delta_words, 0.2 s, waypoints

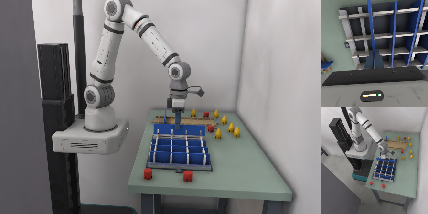R 78 372 1042, 0 100 0, -6 0 -100, 4. Camera 458, 1 27 96, 100 -2 0

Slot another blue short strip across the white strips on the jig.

R down 24 close 4
